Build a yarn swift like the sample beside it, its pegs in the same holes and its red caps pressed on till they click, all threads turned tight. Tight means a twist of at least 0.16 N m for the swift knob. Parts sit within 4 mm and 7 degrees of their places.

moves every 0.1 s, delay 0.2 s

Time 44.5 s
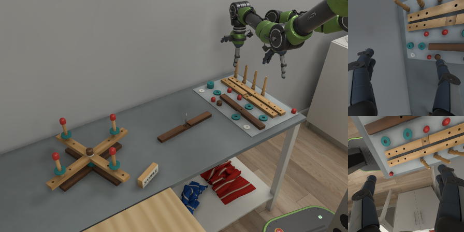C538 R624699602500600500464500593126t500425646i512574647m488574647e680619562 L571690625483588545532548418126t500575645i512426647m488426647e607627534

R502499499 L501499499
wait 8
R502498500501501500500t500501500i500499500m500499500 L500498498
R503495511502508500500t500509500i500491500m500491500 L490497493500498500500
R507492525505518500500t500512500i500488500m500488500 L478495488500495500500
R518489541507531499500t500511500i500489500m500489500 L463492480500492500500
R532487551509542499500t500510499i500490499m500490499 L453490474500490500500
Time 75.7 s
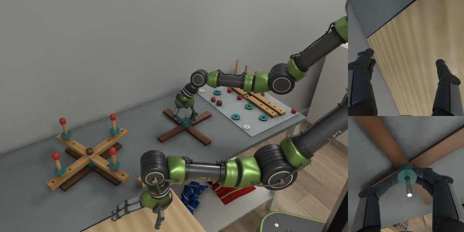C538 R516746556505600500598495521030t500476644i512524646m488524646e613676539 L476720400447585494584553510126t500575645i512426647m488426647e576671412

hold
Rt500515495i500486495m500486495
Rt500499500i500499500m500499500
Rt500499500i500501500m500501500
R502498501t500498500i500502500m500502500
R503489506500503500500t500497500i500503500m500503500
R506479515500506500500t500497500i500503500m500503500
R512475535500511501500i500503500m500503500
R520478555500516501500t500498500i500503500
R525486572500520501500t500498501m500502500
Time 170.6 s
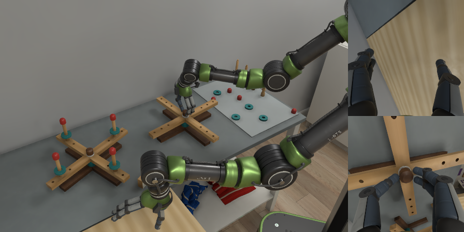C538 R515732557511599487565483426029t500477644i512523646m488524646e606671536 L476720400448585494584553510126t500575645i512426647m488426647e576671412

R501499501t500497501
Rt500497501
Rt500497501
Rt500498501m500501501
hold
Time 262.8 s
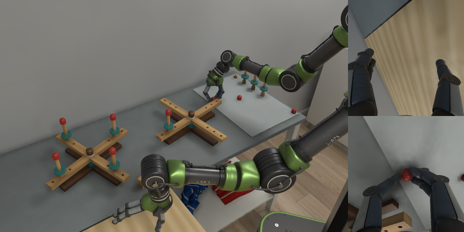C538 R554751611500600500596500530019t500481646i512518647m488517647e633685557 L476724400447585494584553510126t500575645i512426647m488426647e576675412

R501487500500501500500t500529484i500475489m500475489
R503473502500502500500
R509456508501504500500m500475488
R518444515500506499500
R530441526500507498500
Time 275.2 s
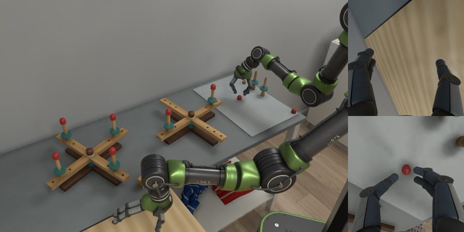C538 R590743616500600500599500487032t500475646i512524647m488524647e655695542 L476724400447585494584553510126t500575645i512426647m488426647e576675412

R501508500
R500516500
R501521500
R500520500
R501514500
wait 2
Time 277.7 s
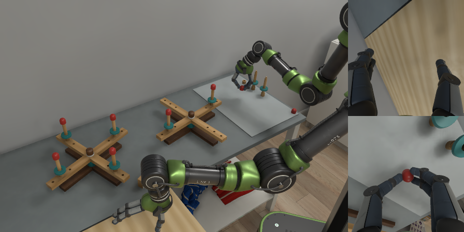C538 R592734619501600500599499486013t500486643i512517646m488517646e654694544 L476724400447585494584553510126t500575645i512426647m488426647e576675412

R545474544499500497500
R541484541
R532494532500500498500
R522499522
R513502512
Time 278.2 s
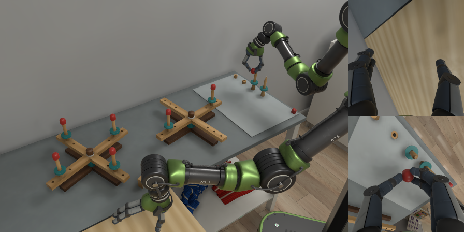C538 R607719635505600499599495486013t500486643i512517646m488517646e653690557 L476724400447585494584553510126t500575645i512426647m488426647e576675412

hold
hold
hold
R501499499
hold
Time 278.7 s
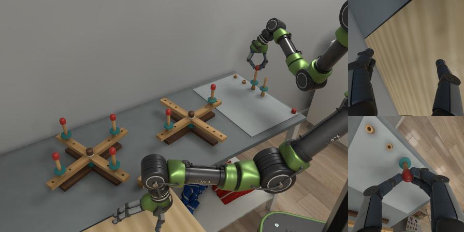C538 R613719641506600499599494486013t500486643i512517646m488517646e654689561 L476724400447585494584553510126t500575645i512426647m488426647e576675412

hold
R500500499500500499500
R500500499499500498500t500526486i500475488m500474488
R499501499499500497500
R499501500498500497500
R499502500
R499503500
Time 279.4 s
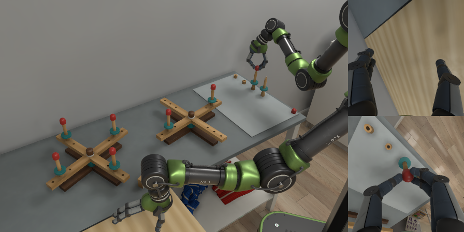C538 R613719641508600499599492486013t500486643i512516645m488517646e653689562 L476724400447585494584553510126t500575645i512426647m488426647e576675412

R500505499500500499500
R500506499
R501506499
R501506499
R501506499
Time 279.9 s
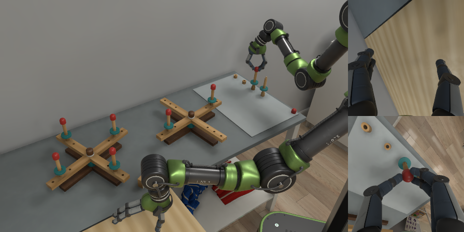C538 R612721641510599498599490486013t500486643i512516645m488517646e653688562 L476724400447585494584553510126t500575645i512426647m488426647e576675412

R501506499
R501506499
R501507499
R501509499
R501511499
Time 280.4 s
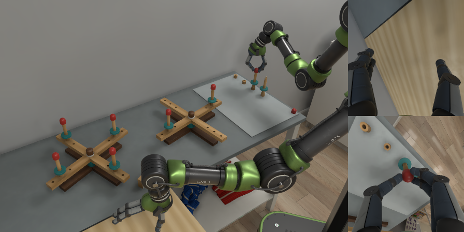C538 R612723641510599498599490486013t500486643i512516645m488517646e653689562 L476724400447585494584553510126t500575645i512426647m488426647e576675412

R501511499
hold
Rt500527485i500476490m500475490
R502510499
hold
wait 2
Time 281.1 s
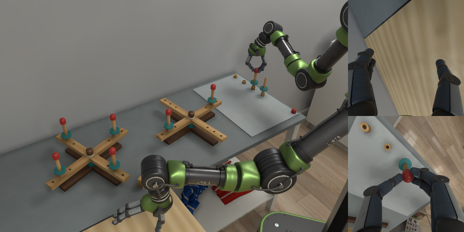C538 R612723641510599499599490486013t500486642i512517645m488517646e653689562 L476724399447585494584553510126t500575645i512426647m488426647e576675412

hold
R502499499
R501489499
R501480500
R500471500
R499464495500499501500
R495461488500497501500
R484464470500494500500
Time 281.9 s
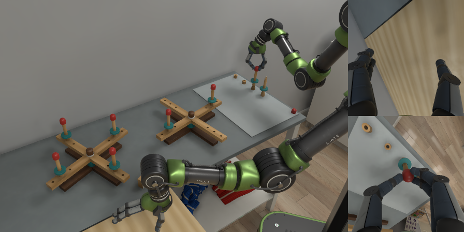C538 R612719641510599498598489486013t500486642i512517646m488517646e652688563 L476724400448585494584553510126t500575645i512426647m488426647e576675412

R472469452500491500500
R463478436500490500500
R458486428500489500500
R456493423499488500500
R455496422499488500500
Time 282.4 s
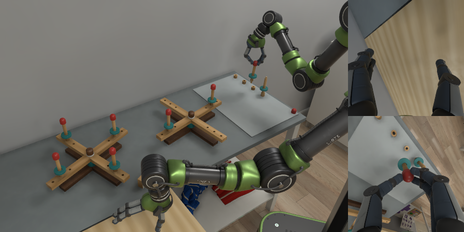C538 R605706629510600499599490494013t500486642i512517646m488517646e650689559 L476723400447585494584553510126t500575645i512426647m488426647e576675412

R455498422499488500500
R455499422499488501500
R455500422499488501500
R455500422500488501500
R454500422500488501500
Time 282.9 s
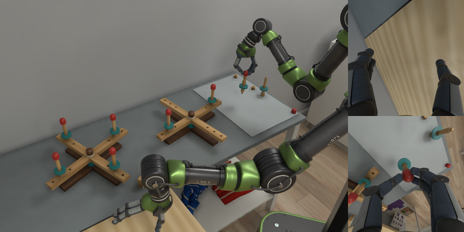C538 R587704598510599501599490511013t500486642i512517646m488517646e648693545 L476724400447585494584553510126t500575645i512426647m488426647e576675412

R454500422500488501500
R455500422499488500500
R455500422499488500500i500475489m500474488
R455499423499488501500
R456499424499489501500
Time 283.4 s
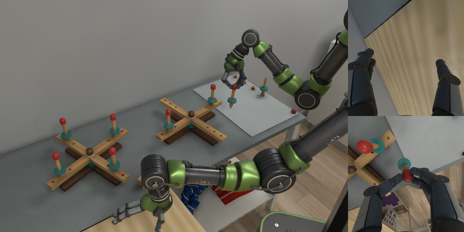C538 R569704567510599503596490527013t500486642i512517646m488517646e645694536 L476724400448585494584553510126t500575645i512426647m488426647e576675412

R459499429499490501500
R464500437499491501500
R472501452500493501500
R481503467500495501500
R490502482
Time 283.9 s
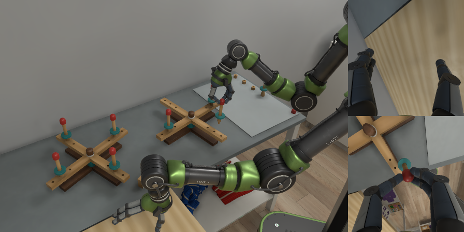C538 R552704537509599504591490541013t500486642i512517646m488517646e636692530 L476724399448585494584553510126t500575645i512426647m488426647e576675412

R496502492499498500500
hold
hold
hold
hold
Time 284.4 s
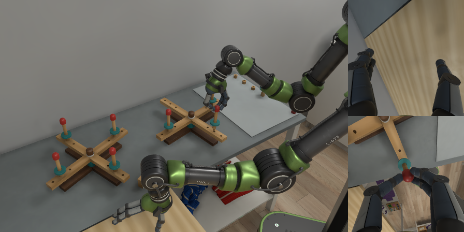C538 R547705528509599504589490545013t500486642i512517646m488517646e632691528 L476724399448585494584553510126t500575645i512426647m488426647e576675412

hold
hold
hold
R502500501
hold
hold
R502499501
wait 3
R501500501
R501501501501500499500
R500501501502500498500
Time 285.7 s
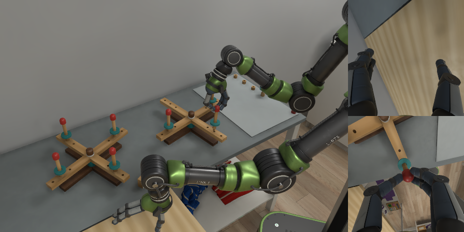C538 R547705529509600504588490546013t500486642i512517646m488517646e633691528 L476724399448585494584553510126t500575645i512426647m488426647e576675412

R500501500502500498500
R501502500
R501504500501500499500
R501505501
R501506501
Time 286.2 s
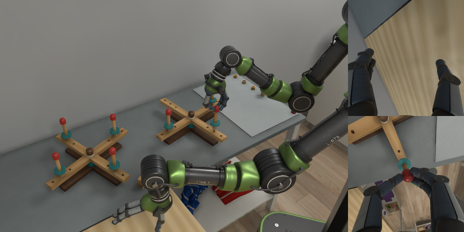C538 R547706529511599506588487545013t500486642i512517646m488517646e632690528 L476724399448585494584553510126t500575645i512426647m488426647e576675412

R501506501
R501506500
R501506500
R501506500
R501506500500501500500
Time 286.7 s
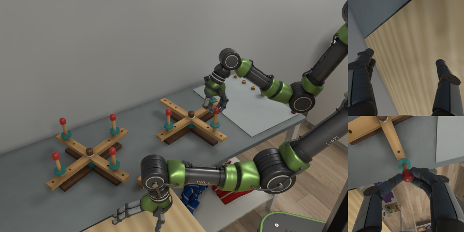C538 R546709529512599506588487545013t500486642i512517646m488517646e632691528 L476724399448585494584553510126t500575645i512426647m488426647e576675412

R501506500
R501505500
hold
hold
hold
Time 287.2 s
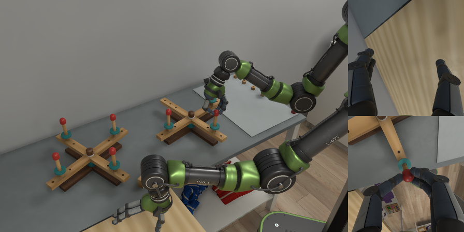C538 R546711529512599506589487545013t500486642i512517646m488517646e633691528 L476724399448585494584553510126t500575645i512426647m488426647e576675412

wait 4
Rt500514494i500487495m500486495
Rt500499500i500499500m500499500
Rt500499500i500501500m500501500
R502498501t500498500i500503500m500503500
R505488503500501500500t500498500i500504500m500504500
R512478506500502501500t500495501i500505500m500505500
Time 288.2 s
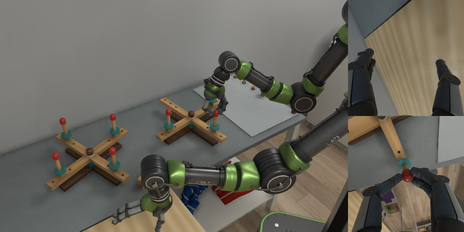C538 R546712529512599506589487545017t500484643i512518646m488518647e633691528 L476724399448585494584553510126t500575645i512426647m488426647e576675412

R531477516499505501500t500492502i500505500m500505500
R552483527499508501500i500503500m500503500
R568491535499511502500
R576496539499512502500
R579499540499512502500
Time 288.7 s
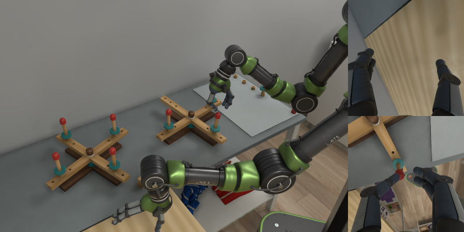C538 R554706533511599505591488541030t500477645i512524646m488524647e638693529 L475724399448585494584553510126t500575645i512426647m488426647e576675412

R580501540500512502500
R580503540500513501500t500499500
R580504540500513501500
R580506540500513501500
R580508540500512502500
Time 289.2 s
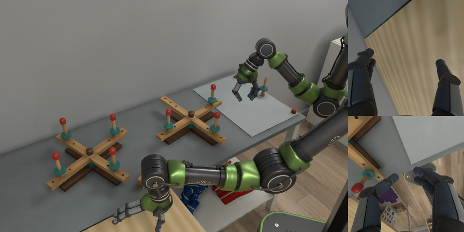C538 R584705549508600502596492525032t500475645i512524646m488525647e663697527 L476724400447585494584553510126t500575645i512426647m488426647e576675412

R579511540500512502500
R579514539500512502500
R578518539500513501500
R577522538501513501500
R575528538501513501500
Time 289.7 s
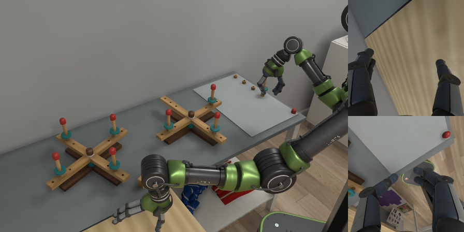C538 R615708565505600500600495508033t500474645i512524646m488525647e679695511 L476724400447585494584553510126t500575645i512426647m488426647e576675412

R573535537501512502500
R568545534501512502500
R561553530501512502500
R547559523501511501500
R533559516501510501500
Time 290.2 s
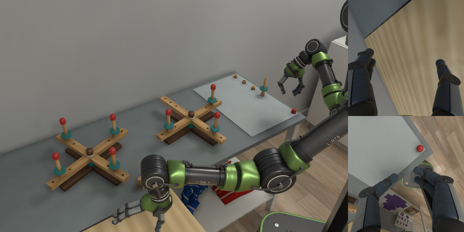C538 R643720580502600499600498491033t500474645i512524646m488525647e668693499 L476724399448585494584553510126t500575645i512426647m488426647e576675412

R520551510501507500500
R511539505501505500500
R505524502
hold
hold
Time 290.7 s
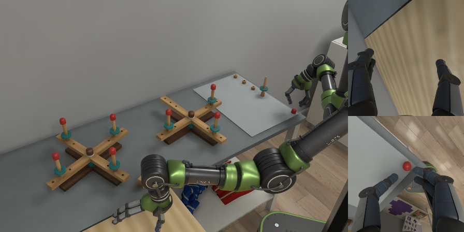C538 R655740587500600500598500479033t500474645i512524646m488525647e662693498 L476724400447585494584553510126t500575645i512426647m488426647e576675412

R501502500
hold
hold
hold
hold
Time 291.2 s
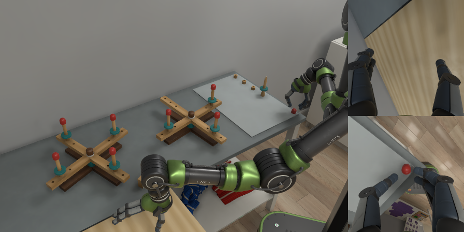C538 R656744587500600500597500478033t500474645i512524646m488525647e662693498 L476724400448585494584553510126t500575645i512426647m488426647e576675412

hold
R501508501
R501516502
R501521502
R501520501
R501513501
R501507500
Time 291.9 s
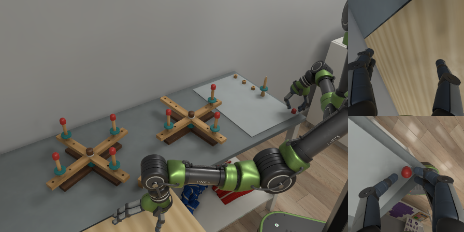C538 R656748587500600500597500478033t500474645i512524646m488525647e662693498 L476724400448585494584553510126t500575645i512426647m488426647e576675412

hold
R501501500
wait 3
Rt500508500i500492500m500491500
R501500501499500500500t500511500i500489500m500488500
Rt500503500i500499500m500498500
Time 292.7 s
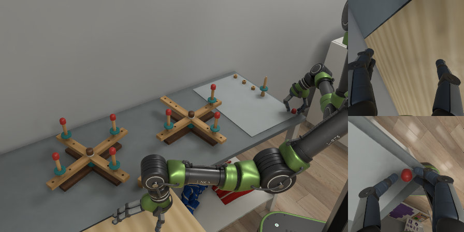C538 R656751587500600500597500478033t500474645i512524646m488525647e662693498 L476724400448585494584553510126t500575645i512426647m488426647e576675412

Rt500509497i500493498m500493497
Rt500520491i500485494m500484493
R500497500t500531483i500474489m500474488
R500487500t500529483i500474488m500474488
R499474502500501500500t500528484
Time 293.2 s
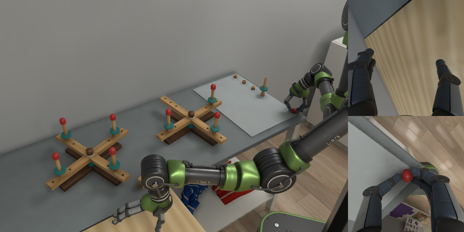C538 R656751588500600499597500478016t500484644i512517646m488517646e662693499 L476724400448585494584553510126t500575645i512426647m488426647e576675412

R495457507500501499500t500527485
R490444514500502499500
R481439525500502498500
R472442535499503498500
R463452546499503498500
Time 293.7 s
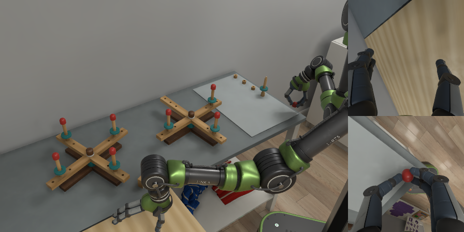C538 R654739590501600500597499477013t500485643i512516646m488516646e663693500 L476724399447585494584553510126t500575645i512426647m488426647e576675412

R456462553499503499500
R452473557499503499500
R451481558499503499500
R455488553500503499500
R461493546500503499500
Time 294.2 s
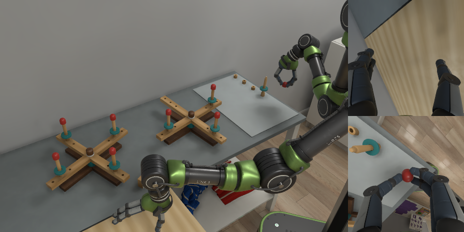C538 R640721607504600498596496473013t500485643i512516646m488516646e666697524 L476724400448585494584553510126t500575645i512426647m488426647e576675412

R471498534
R480502524
hold
R496501506
R499500502501500500500
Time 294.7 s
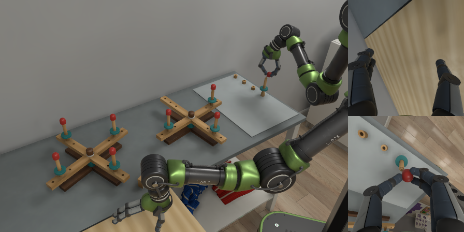C538 R625719624506600497595494470013t500485643i512516646m488516646e661695543 L476724400448585494584553510126t500575645i512426647m488426647e576675412

hold
hold
hold
hold
hold
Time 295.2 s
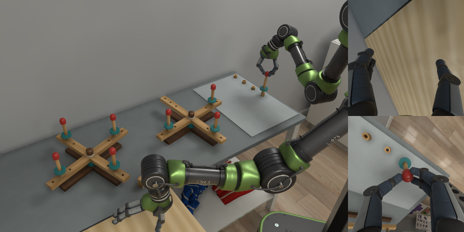C538 R623719625506600498595494470013t500485643i512516646m488516646e660695545 L476724400447585494584553510126t500575645i512426647m488426647e576675412

Rt500526486i500474487
R501499499
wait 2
R501501499
R500502499499500499500
R499504499
R499505499499500499500
R500506499
R501507499
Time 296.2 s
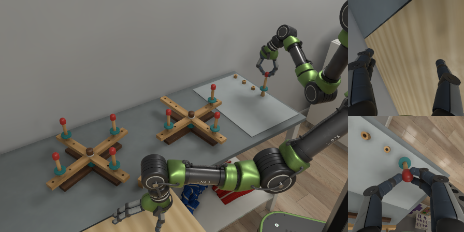C538 R623720625507600497595493470013t500485643i512516646m488516646e660695545 L476724400447585494584553510126t500575645i512426647m488426647e576675412

R501507500
R501507500
R501507500
R501507500
R501509499
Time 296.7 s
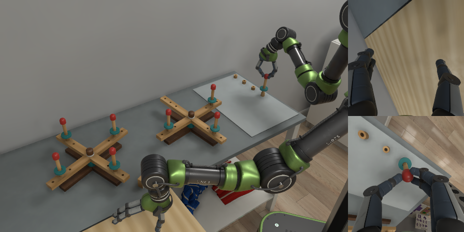C538 R623723625507600497595492470013t500485643i512516646m488516646e660695544 L476724400447585494584553510126t500575645i512426647m488426647e576675412

R501511499
R501512499
hold
Rt500527485i500476489m500475489
R501501501500500500500
hold
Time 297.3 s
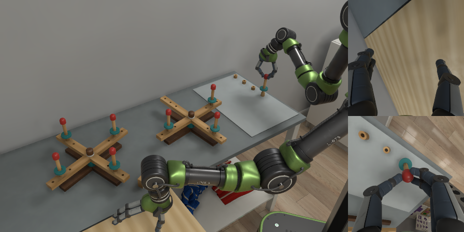C538 R623723625507600498595493470013t500486643i512516645m488516645e660695544 L476724399447585494584553510126t500575645i512426647m488426647e576675412

hold
hold
hold
hold
R501497500
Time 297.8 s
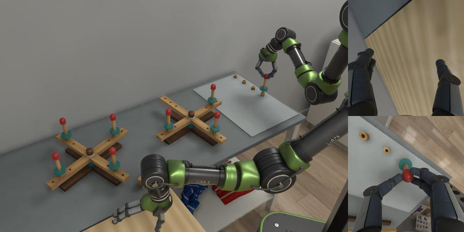C538 R623723626507600498595493470013t500486643i512516645m488516646e660695544 L476724400447585494584553510126t500575645i512426647m488426647e576675412

R501491500
R501483500
R500476500
R498469499
R493464497500498500500
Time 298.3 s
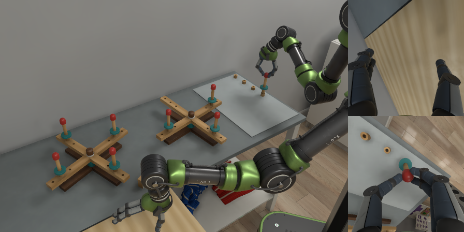C538 R623720626507600498595493470013t500486643i512516645m488516646e660695544 L476724400447585494584553510126t500575645i512426647m488426647e576675412

R476462491500496500500
R456463485500494500500
R438471479499493500500
R428479475499493500500
R423488473499493500500
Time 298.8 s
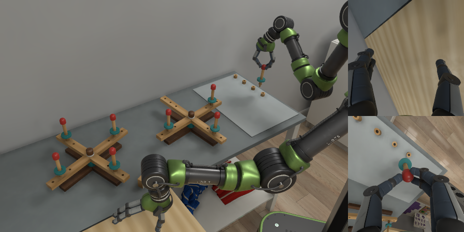C538 R614707623507600499596493474013t500486643i512516646m488516646e657693549 L476723400447585494584553510126t500575645i512426647m488426647e576675412

R421493472500493501500
R421496472500492501500
R421497471500492501500
R420498471500492501500
R420499471500492500500
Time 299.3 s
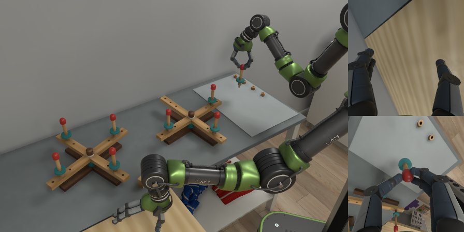C538 R583703612508600499598492484013t500486643i512516646m488516646e645690553 L476724400448585494584553510126t500575645i512426647m488426647e576675412

R420499472500492500500
R420499472500493501500
R420498472500493501500
R421498472500492501500
R420498472500492501500
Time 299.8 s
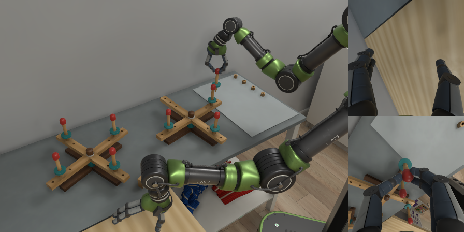C538 R551703601509600499599491494013t500486643i512516646m488516646e628684554 L476724400448585494584553510126t500575645i512426647m488426647e576675412

R421499472500492501500
R421499472500492501500
R423498473500493501500
R429498475500493501500
R439498478500494501500
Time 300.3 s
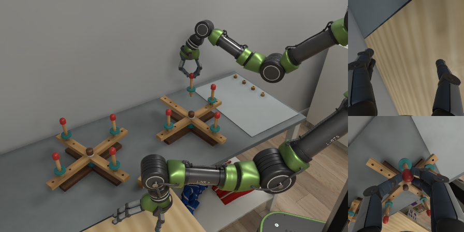C538 R519702589509600500599491505013t500486643i512516646m488516646e609672554 L476724400448585494584553510126t500575645i512426647m488426647e576675412

R454500484
R469502489500497501500
hold
R494501498
hold
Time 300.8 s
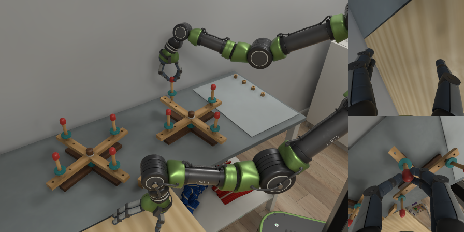C538 R497703581509600501599491512013t500486643i512516646m488516646e592654553 L476724399448585494584553510126t500575645i512426647m488426647e576675412

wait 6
R502499501
hold
hold
hold
hold
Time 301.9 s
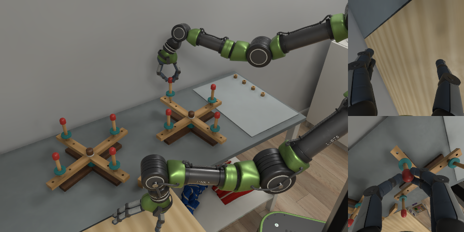C538 R496703581508600501599492512013t500486643i512516646m488516646e591653553 L476724400448585494584553510126t500575645i512426647m488426647e576675412

R502501500501500500500
R502503500
R502505500
R502505500
R502506500
R502506500
R502506499
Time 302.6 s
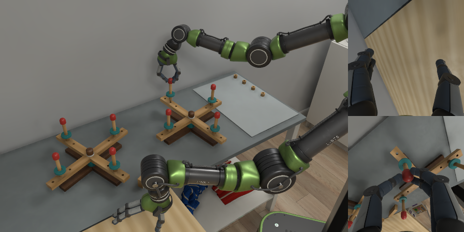C538 R496705581509600501599491512013t500486643i512516646m488516646e591653553 L476724400448585494584553510126t500575645i512426647m488426647e576675412

R501506499
R501506500
R501505500
R502505500
R502505500
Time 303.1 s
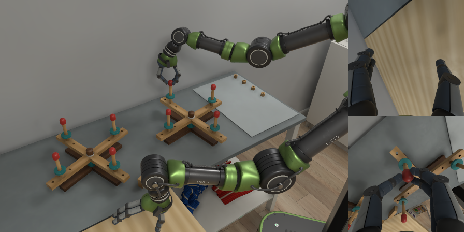C538 R496707581509600501599491512013t500486643i512516646m488516646e591653553 L476724400448585494584553510126t500575645i512426647m488426647e576675412

R502506500
R502506500
R502506500
R502504500
hold
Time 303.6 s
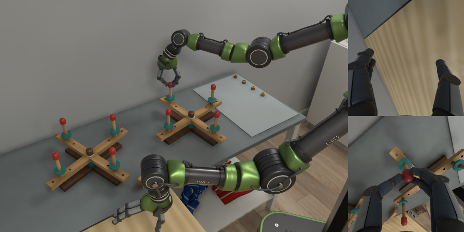C538 R496710581509600501599491512013t500486643i512516646m488516646e591653553 L476724400448585494584553510126t500575645i512426647m488426647e576675412

hold
R502500500
hold
hold
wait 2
Rt500514494i500487495m500486495
